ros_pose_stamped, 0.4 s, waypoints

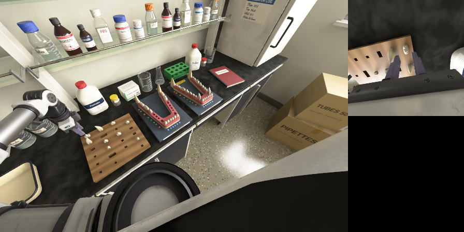R 691 324 90, 0 0 -100, 95 30 0, 30. Base. Camera 240 -25 609, 57 -21 -79, -34 -94 0
pose: {position: {x: 0.6911, y: 0.3235, z: 0.0898}, orientation: {x: -0.591, y: -0.806, z: 0.000, w: 0.000}}
gripper: {position: 0.0302}
base: {forward: 0.0000, left: 0.0000, turn_left: 0.000}

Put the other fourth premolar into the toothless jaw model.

pose: {position: {x: 0.6906, y: 0.3230, z: 0.0376}, orientation: {x: -0.591, y: -0.806, z: 0.000, w: 0.000}}
base: {forward: -0.0001, left: 0.0001, turn_left: 0.000}
